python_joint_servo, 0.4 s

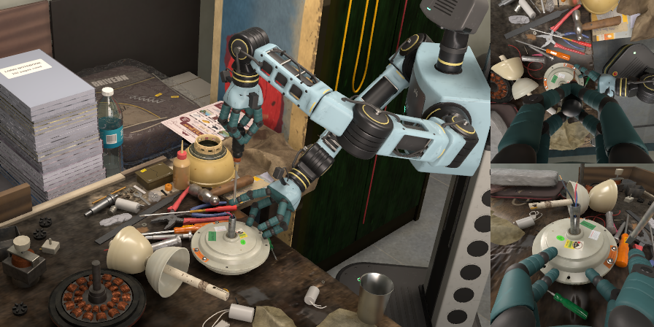R joints 42 -14 -68 75 3 -50 126, 492 276 73, 61 62 -49, 71 -70 0, 95, tips 19 -28 131, 19 83 122, -19 28 131, -19 -28 131. L joints 112 36 -89 68 100 -108 69, 550 241 296, 3 2 -100, -82 -57 -3, 0, tips 19 3 129, 19 -6 131, -19 -4 131, -19 5 130. Torso joints 495. Camera 524 1727 1172, 0 -84 -54, -100 -5 7
right.servo_j([0.734, -0.247, -1.186, 1.314, 0.049, -0.875, 2.198])
right.gripper.move(0.095)
right.move_thumb(0.019, -0.028, 0.131)
right.move_index(0.019, 0.083, 0.122)
right.move_middle(-0.019, 0.028, 0.131)
right.move_ring(-0.019, -0.028, 0.131)
left.servo_j([1.946, 0.628, -1.546, 1.188, 1.737, -1.892, 1.197])
left.gripper.move(0.000)
left.move_thumb(0.019, 0.003, 0.129)
left.move_index(0.019, -0.006, 0.131)
left.move_middle(-0.019, -0.004, 0.131)
left.move_ring(-0.019, 0.005, 0.130)
torso.move(0.495)

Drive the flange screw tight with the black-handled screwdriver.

right.servo_j([0.733, -0.250, -1.188, 1.298, 0.052, -0.869, 2.196])
right.gripper.move(0.098)
right.move_index(0.019, 0.086, 0.120)
right.move_middle(-0.019, 0.027, 0.131)
right.move_ring(-0.019, -0.031, 0.132)
left.servo_j([1.946, 0.626, -1.547, 1.182, 1.737, -1.893, 1.192])
left.move_thumb(0.018, -0.026, 0.108)
left.move_index(0.019, 0.036, 0.091)
left.move_middle(-0.019, 0.038, 0.090)
left.move_ring(-0.019, -0.036, 0.091)
